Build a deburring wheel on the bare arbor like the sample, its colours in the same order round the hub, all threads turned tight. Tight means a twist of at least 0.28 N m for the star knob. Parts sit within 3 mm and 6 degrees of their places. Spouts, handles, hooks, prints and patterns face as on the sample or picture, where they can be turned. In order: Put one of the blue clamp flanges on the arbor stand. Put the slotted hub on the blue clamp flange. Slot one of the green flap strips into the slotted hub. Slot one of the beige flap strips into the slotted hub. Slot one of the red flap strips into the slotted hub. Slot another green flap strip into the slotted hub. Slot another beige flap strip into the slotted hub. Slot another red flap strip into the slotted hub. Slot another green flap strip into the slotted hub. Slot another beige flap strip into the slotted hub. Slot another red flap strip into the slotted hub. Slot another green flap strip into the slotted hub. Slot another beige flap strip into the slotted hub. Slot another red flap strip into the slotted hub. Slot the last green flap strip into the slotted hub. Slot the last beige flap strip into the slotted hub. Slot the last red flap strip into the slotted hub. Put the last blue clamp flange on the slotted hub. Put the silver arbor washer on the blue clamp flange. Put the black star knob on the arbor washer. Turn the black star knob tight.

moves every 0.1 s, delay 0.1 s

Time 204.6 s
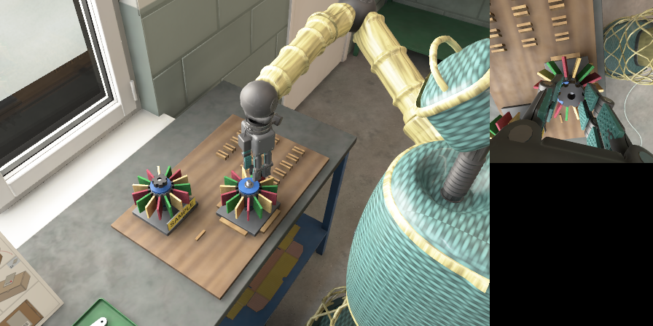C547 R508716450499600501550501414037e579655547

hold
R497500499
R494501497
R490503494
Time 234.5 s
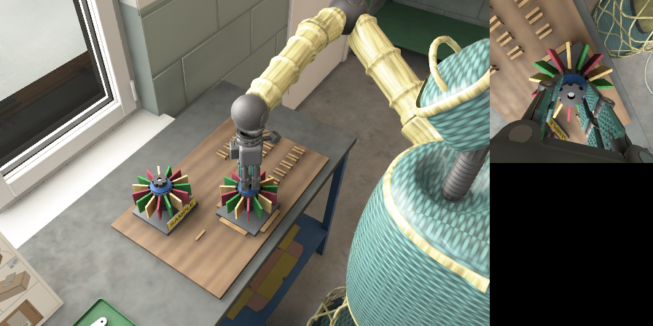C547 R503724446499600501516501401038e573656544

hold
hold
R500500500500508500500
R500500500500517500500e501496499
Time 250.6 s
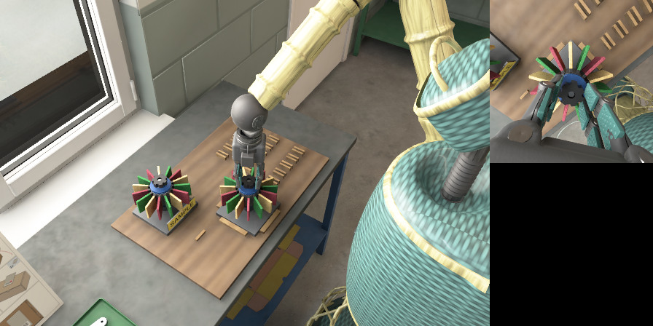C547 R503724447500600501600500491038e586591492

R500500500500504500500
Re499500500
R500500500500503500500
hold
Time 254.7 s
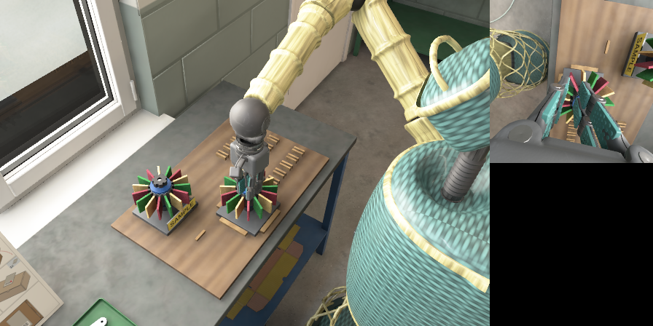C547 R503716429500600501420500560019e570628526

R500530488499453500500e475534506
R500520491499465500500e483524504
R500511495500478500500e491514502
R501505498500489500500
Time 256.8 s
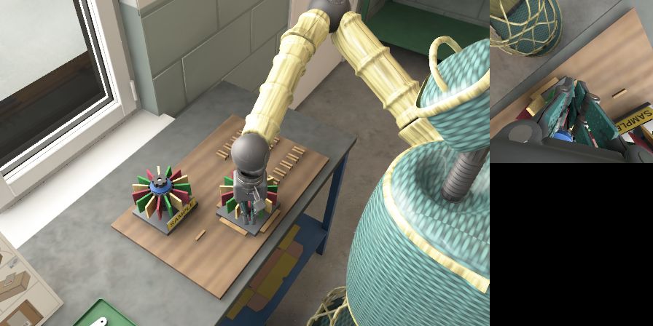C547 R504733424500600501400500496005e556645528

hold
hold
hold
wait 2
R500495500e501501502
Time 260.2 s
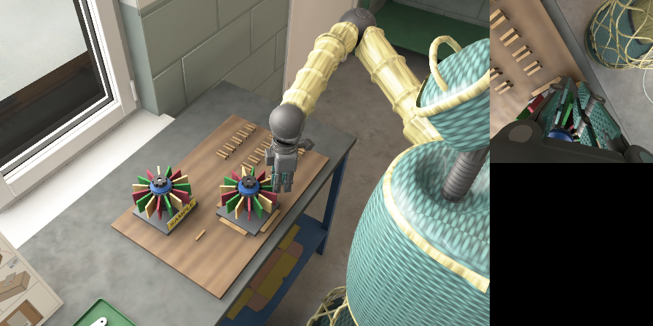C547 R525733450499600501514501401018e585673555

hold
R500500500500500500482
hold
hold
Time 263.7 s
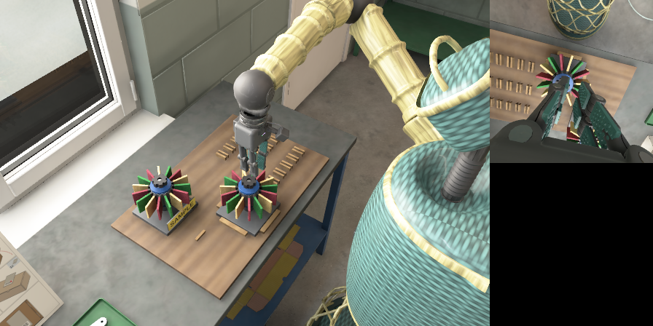C547 R505703438500600500433500426019e573643538

R485535481500551500500e480487479
R485537481500549500500e479488478
R486537482500549501500e479489477
R489529485500540501500e482491480
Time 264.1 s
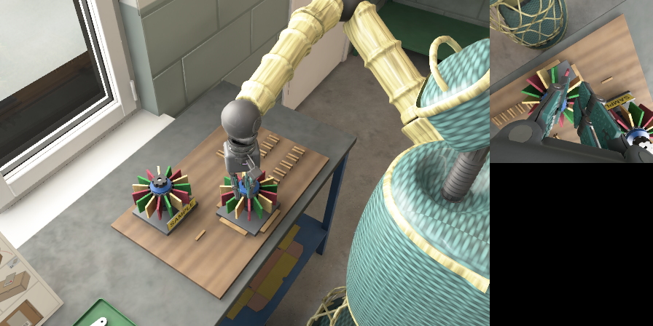C547 R498718430501600500400501492019e564637529

R493519490500527500500e488494486
R496510495500515500500e494497493
R499504498500507501500
R500501499
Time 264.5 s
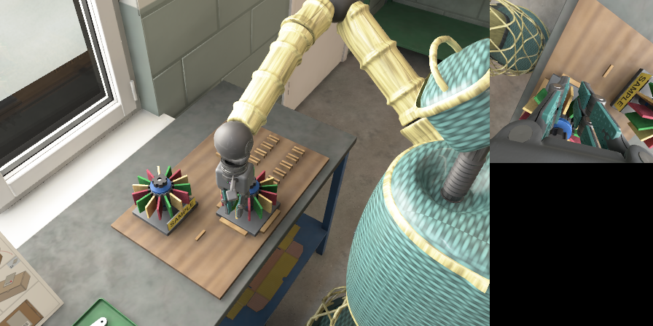C547 R495727426500600500407500536019e558634522

hold
hold
hold
R500502499
R499505500501500500500
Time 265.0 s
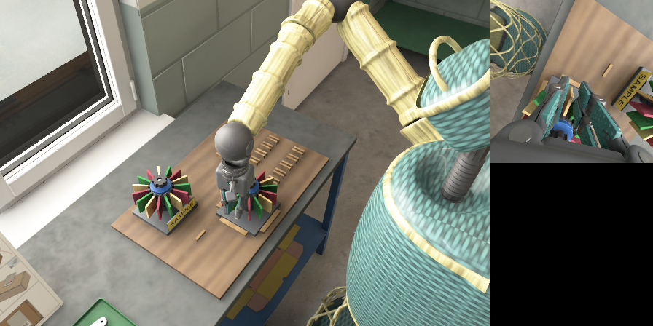C547 R494728426500600500407500537019e558634522

R499510500
R500513500
R500511500
R500507500
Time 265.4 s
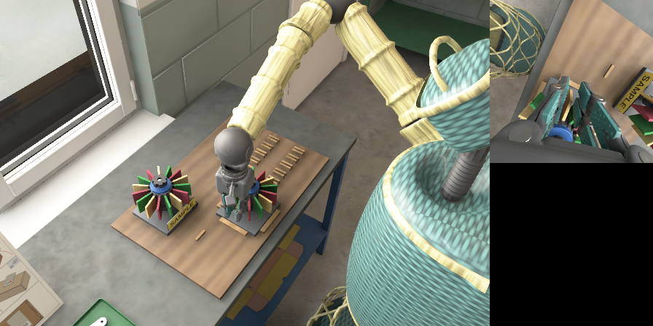C547 R494731425500600501407499537019e557635521

hold
hold
R500500500500500500481
hold
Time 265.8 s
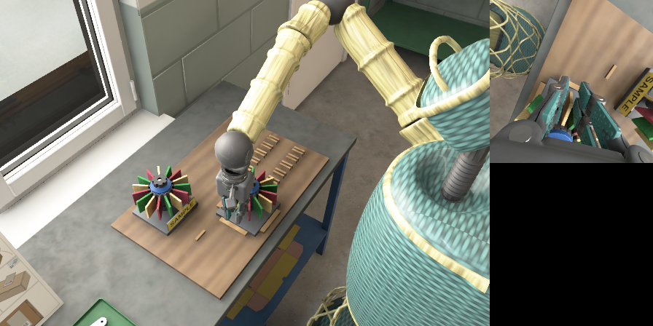C547 R494733425500600501407499537019e556635521

hold
hold
R500499500500500500506
hold
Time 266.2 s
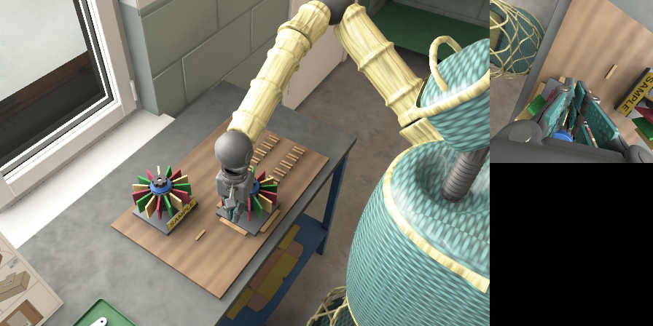C547 R494733426500600501407499537005e556635521

hold
hold
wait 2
R500495500e501501501
R500488500e504498502
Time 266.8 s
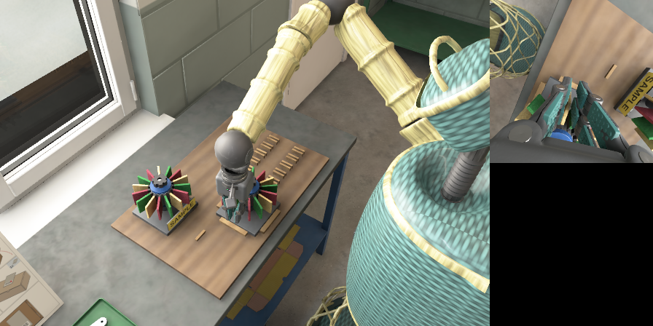C547 R494733426500600501407499537012e556635521

R501476502e510491502
R502464505500500500540e516486503
R505457512500500500540e525486509
R508457519500500500540e530488514
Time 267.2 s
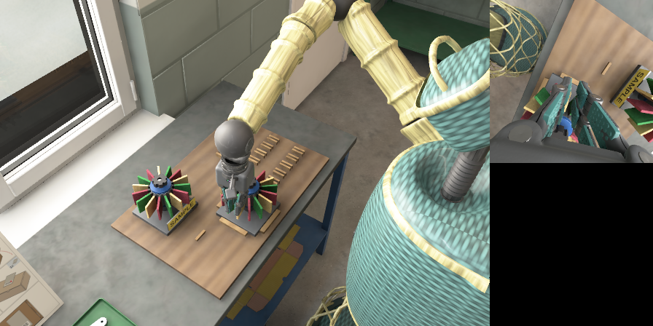C547 R495723427499600501407499537014e560632522

R510457524499500500540e534490516
R509460523499500499525e531492514
R507471516e522495509
R503483509e511497504
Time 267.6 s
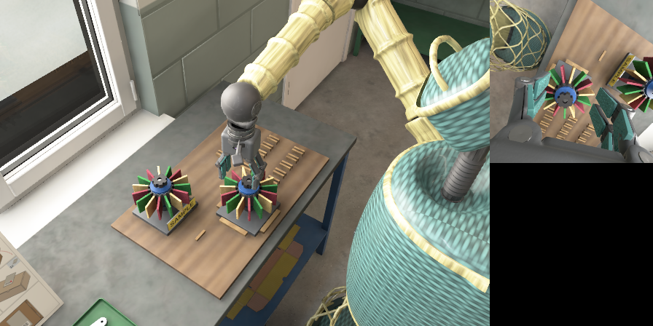C547 R498705436499600500407499537080e574627528

R501493503
hold
hold
hold
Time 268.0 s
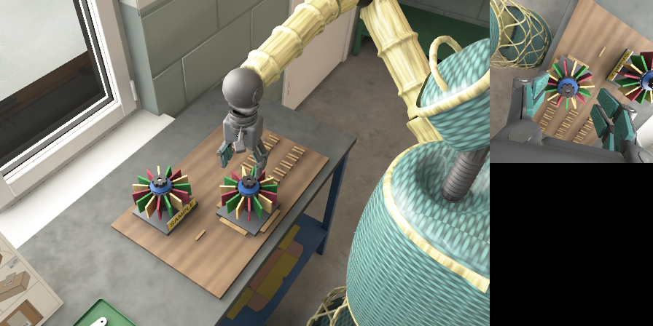C547 R499700438500600500407500537080e577627530

hold
hold
hold
hold
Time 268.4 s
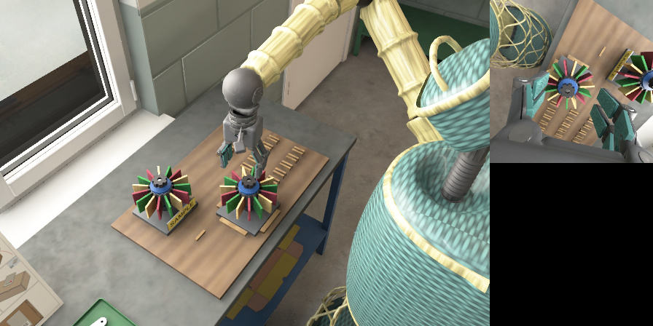C547 R499701438500600500407500537080e577627530

hold
hold
hold
hold
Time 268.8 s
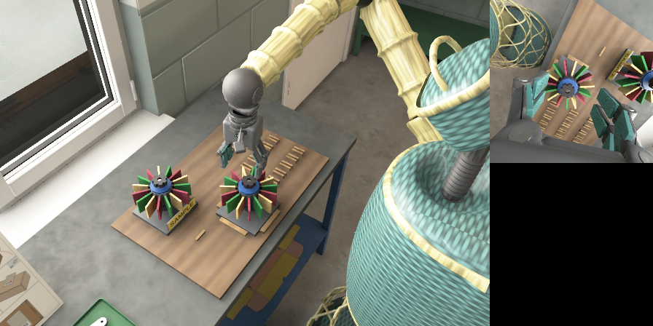C547 R499701438500600500407500537080e577627530

done
